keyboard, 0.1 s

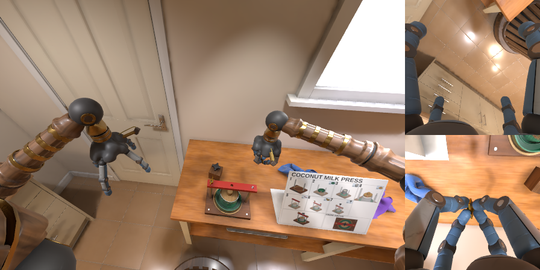R 313 673 488, 8 99 7, -63 0 77, 15, tips 0 -20 177, 13 1 177, 2 14 177, -17 0 177. L -337 555 366, 0 100 0, 99 0 -11, 195, tips 0 110 179, 110 0 179, 0 -110 179, -110 0 179. Base. Camera 1749, 0 71 71, 100 0 0

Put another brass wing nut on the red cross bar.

R> a12 r15 s22 e3 x15
